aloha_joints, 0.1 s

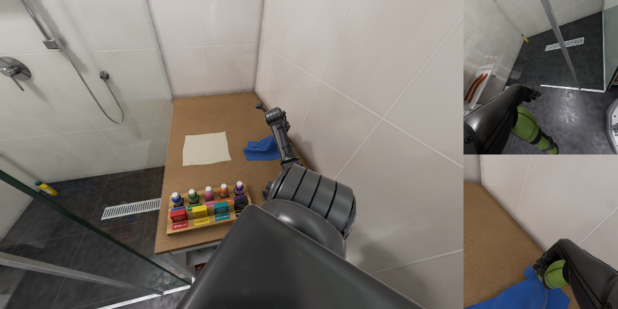R joints -1 40 48 88 -4 -83 63, 268 -760 905, 20 -17 -96, -28 -95 12, 0, tips 16 46 121, 22 51 126, 3 45 125, -13 47 121, -27 49 109. L joints -30 42 -3 120 22 -58 26, 280 320 724, -17 1 -99, -99 0 17, 96, tips 15 12 123, 21 -106 124, 4 -106 125, -13 -107 122, -28 -104 102. Torso joints 445. Base. Head -55 45. Camera 66 -68 1416, 41 -58 -71, -82 -57 0
[-0.524, 0.735, -0.046, 2.101, 0.391, -1.009, 0.450, 1.00, 0.015, 0.012, 0.123, 0.021, -0.106, 0.124, 0.004, -0.106, 0.125, -0.013, -0.107, 0.122, -0.028, -0.104, 0.102, -0.021, 0.692, 0.845, 1.529, -0.063, -1.445, 1.093, 0.00, 0.016, 0.046, 0.121, 0.022, 0.051, 0.126, 0.003, 0.045, 0.125, -0.013, 0.047, 0.121, -0.027, 0.049, 0.109, 0.445, 0.000, 0.000, 0.000, -0.959, 0.786]

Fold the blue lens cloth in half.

[-0.524, 0.735, -0.045, 2.101, 0.391, -1.009, 0.450, 1.00, 0.015, 0.012, 0.123, 0.021, -0.106, 0.124, 0.004, -0.106, 0.125, -0.013, -0.107, 0.122, -0.028, -0.104, 0.102, -0.091, 0.608, 0.932, 1.643, -0.079, -1.412, 1.139, 0.00, 0.019, 0.066, 0.110, 0.019, 0.032, 0.116, 0.005, 0.038, 0.120, -0.013, 0.047, 0.121, -0.027, 0.049, 0.109, 0.445, 0.000, 0.000, 0.000, -0.958, 0.786]
